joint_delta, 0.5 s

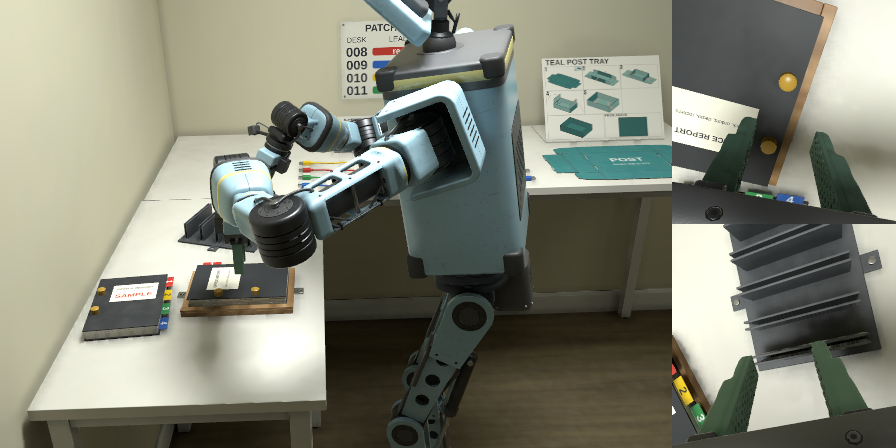R joints 58 19 -53 107 -144 97 66, 486 -53 985, 41 17 -90, -5 -98 -21, 45. L joints 76 59 -75 117 -104 90 -103, 393 283 968, 2 0 -100, -35 94 0, 45. Torso joints 508. Base. Camera -192 1502 1692, 26 -86 -43, -96 -28 -2

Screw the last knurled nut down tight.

R503500501503500503501500 L464506475526468459707500 T499 B500500500
